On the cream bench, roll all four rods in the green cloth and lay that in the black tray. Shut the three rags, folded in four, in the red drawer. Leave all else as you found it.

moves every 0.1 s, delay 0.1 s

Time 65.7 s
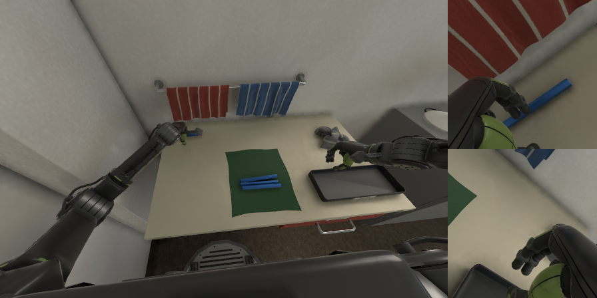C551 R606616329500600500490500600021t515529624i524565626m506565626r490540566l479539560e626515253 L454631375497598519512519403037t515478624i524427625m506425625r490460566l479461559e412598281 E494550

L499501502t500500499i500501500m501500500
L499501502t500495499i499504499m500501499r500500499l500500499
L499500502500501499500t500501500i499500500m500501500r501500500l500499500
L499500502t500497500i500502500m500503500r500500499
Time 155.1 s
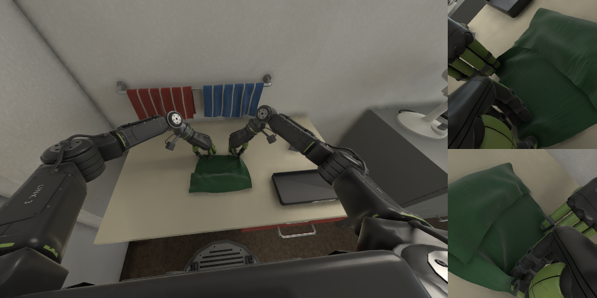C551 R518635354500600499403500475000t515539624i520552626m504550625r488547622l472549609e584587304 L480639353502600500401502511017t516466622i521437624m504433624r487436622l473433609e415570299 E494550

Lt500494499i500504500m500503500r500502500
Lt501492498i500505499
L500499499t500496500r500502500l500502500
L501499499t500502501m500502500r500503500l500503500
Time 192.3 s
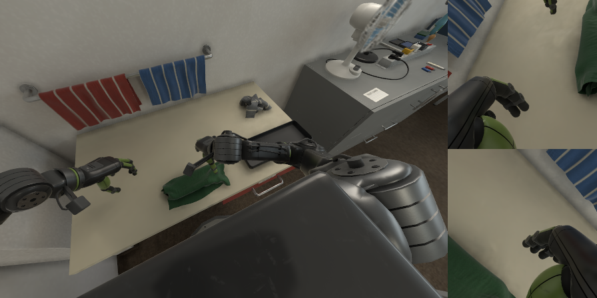C558 R486623318500600500442500581096t515489623i521605624m504606625r488605622l472601604e570604311 L420618295500600500458500409052t515487624i523419626m507420625r490460566l479461559e372553209 E474557

R494500491499503500500
R492501488499504499500
R490501486499505499500m500499500
R489502484499505500500
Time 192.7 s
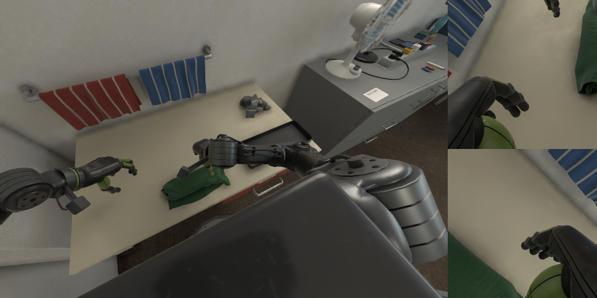C558 R483623314501600499445501584096t515491624i521602625m504603625r488603622l472602604e564607310 L420618295500600500458500409052t515487624i523419626m507420625r490460566l479461559e372553209 E474557

R489504483500505500500
R490505483500505500500
R491507483500505500500
R493509485500505500500
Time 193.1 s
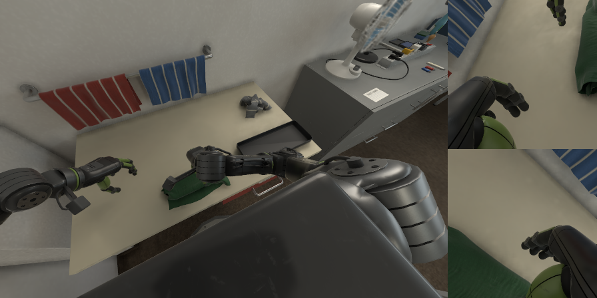C558 R478625308501600499452502588095t515492624i521602625m504602625r488603622l472602604e555611307 L420618295500600500458500409052t515487624i523419626m507420625r490460566l479461559e372553209 E474557

R495513488
R497516492500502500500
R499516496
R501515498e507501498
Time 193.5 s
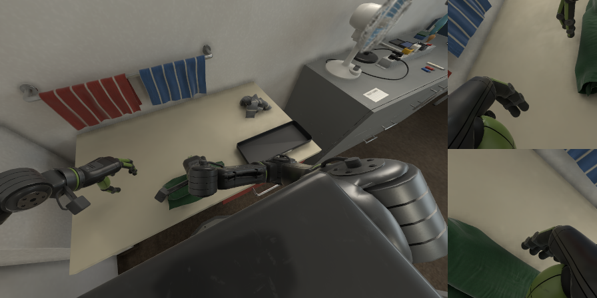C558 R475631302501600499457502590095t515492624i521602625m504602625r488603622l472602604e552614303 L420618295500600500458500409052t515487624i523419626m507420625r490460566l479461559e372553209 E474557

R501511500e506500500
R501507500e504501500
R501503500
hold
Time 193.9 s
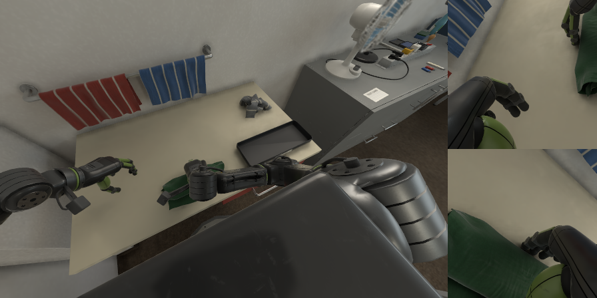C558 R475636302501600499457502590095t515492624i521602625m504602625r488603622l472602604e554615302 L420618295500600500458500409052t515487624i523419626m507420625r490460566l479461559e372553209 E474557

hold
hold
R502500500
hold
R502500500m499500500
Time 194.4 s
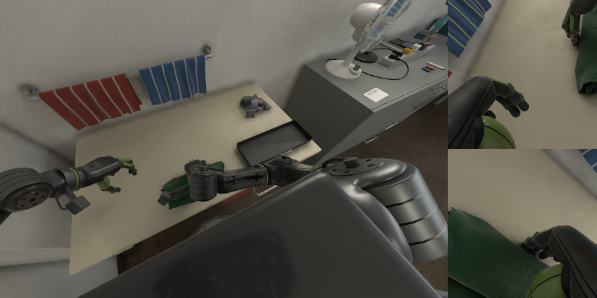C558 R475636302501600499457501590095t515492624i521602625m505602625r488603622l472602604e554615302 L420618295500600500458500409052t515487624i523419626m507420625r490460566l479461559e372553209 E474557

R502500500
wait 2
Rt500506500i500494500m500494500r500495500l500499501
Rt500512500i500487500m500487500r500489500l500494503
R501500500t500511500l500493503
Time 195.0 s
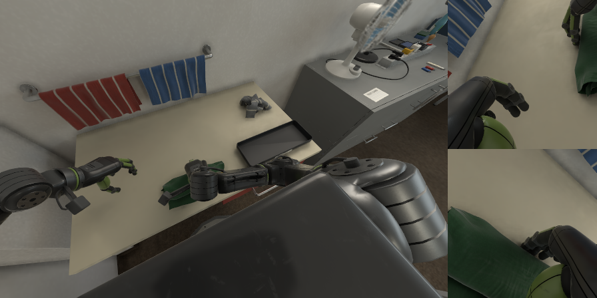C558 R475636302501600499457501590089t515495625i521598626m504601625r488601622l472601604e555615302 L420618295500600500458500409052t515487624i523419626m507420625r490460566l479461559e372553209 E474557

Rt500510500i500489500m500487501r500490499l500490504
Rt500512500i500488500m500488501r500489500l500488502
Rt500512500i500488500m500488500r500489500l500487501
Rt500511500i500488500m500488500r500488500
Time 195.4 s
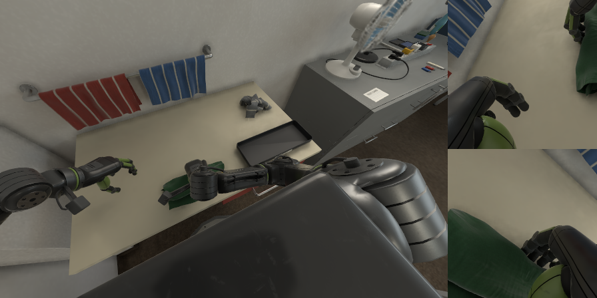C558 R475636303501600499457501590064t515508625i521586626m504587626r488587622l473586610e555615302 L420618295500600500458500409052t515487624i523419626m507420625r490460566l479461559e372553209 E474557

Rt500499500i500501500m500488500r500488500l500490499
Rt500499500m500488500r500496500l500489500
Rt499500500m500487500r500502499l500488500
Rt499501500m500487499l500495500
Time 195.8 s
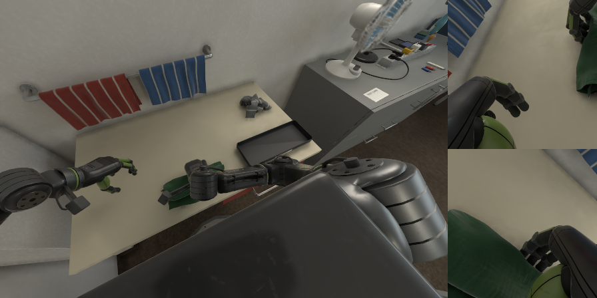C558 R475636303501600499457501590065t516503624i521585626m504581626r487580622l473572609e554615302 L420618295500600500458500409052t515487624i523419626m507420625r490460566l479461559e372553209 E474557

Rt500514500i500493500m500495498r500498499l500509500
Rt501529498i499486499m500493497r500497500
Rt502542494i499480497m501490496r500495500
Ri499482497m501487497r500496500l500501500
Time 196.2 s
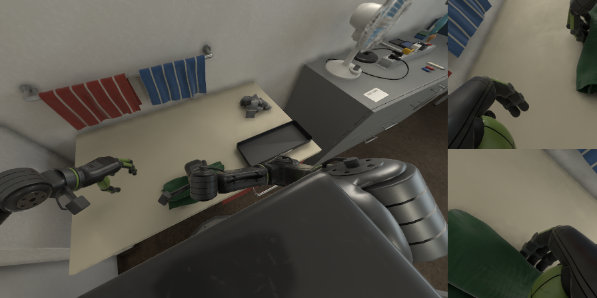C558 R475636302501600499457501590062t515504624i521582626m504581626r487580621l473577609e554615302 L420618295500600500458500409052t515487624i523419626m507420625r490460566l479461559e372553209 E474557

R501500501t502540493
hold
R500501501r500495500
R500501501m501485497l500499500
